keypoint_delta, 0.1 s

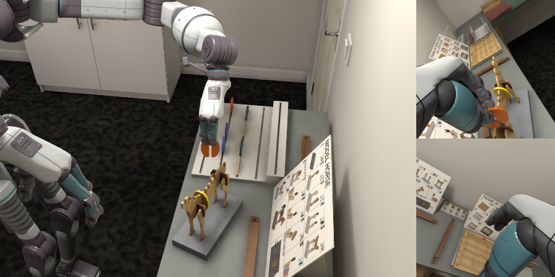R -280 619 551, 0 100 0, 95 0 -30, 119, tips 21 -14 152, 30 130 154, 6 130 155. L -9 866 1017, 0 100 -4, 7 4 100, 0, tips 21 -48 153, 33 -69 154, 10 -68 155. Base. Camera 1152, -1 65 76, 100 2 0

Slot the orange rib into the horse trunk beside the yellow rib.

R500500500500500500500500500t500500500i500500500 L494490460502501500494501501t504470487i497513494m498516492 B500500500
